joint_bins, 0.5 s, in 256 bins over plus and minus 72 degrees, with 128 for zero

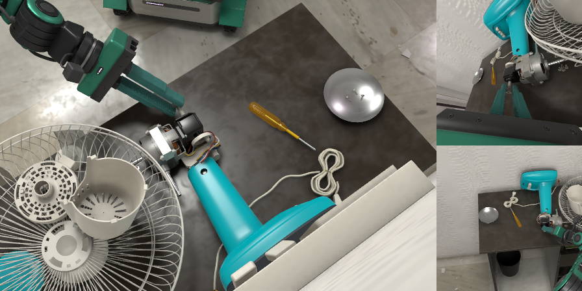R joints 12 60 23 70 -45 32 6, 1030 216 57, 14 83 -54, 46 -54 -71, 18. Camera 1404 372 901, -34 -6 -94, -17 98 0

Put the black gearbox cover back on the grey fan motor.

129 127 127 131 128 127 127 0
